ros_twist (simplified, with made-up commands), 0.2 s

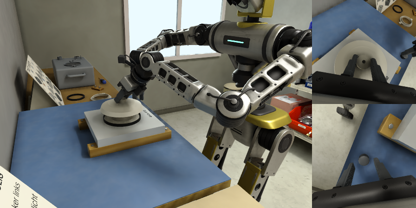R 318 -377 45, 0 0 -100, 82 57 0, 52. L 481 -180 148, 30 -60 -74, -90 -44 0, 35. Base. Camera 778 603 457, -46 -81 -37, -87 49 1

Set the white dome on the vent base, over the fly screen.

right_twist: {linear: {x: 0.000, y: 0.000, z: 0.000}, angular: {x: 0.00, y: 0.00, z: 0.00}}
right_gripper: {position: 0.052}
left_twist: {linear: {x: 0.000, y: -0.002, z: -0.059}, angular: {x: 0.00, y: 0.00, z: 0.00}}
left_gripper: {position: 0.030}
cmd_vel: {linear: {x: 0.000, y: 0.000}, angular: {z: 0.00}}
